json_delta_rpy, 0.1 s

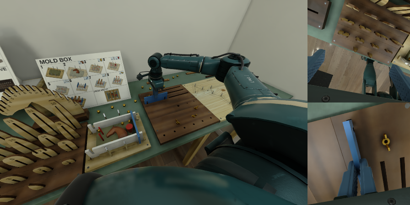R 508 -304 45, -1 1 -100, 99 -17 -1, 7. L 438 325 298, 0 0 -100, 0 -100 0, 110. Base. Head -31 43. Camera 100 -43 440, 62 -38 -68, -52 -85 0

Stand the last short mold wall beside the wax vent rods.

{"right": {"position": {"x": -1.2, "y": 1.9, "z": 17.8}, "rotation": {"roll": -0.2, "pitch": -0.3, "yaw": -0.5}, "grip": 0.00}}
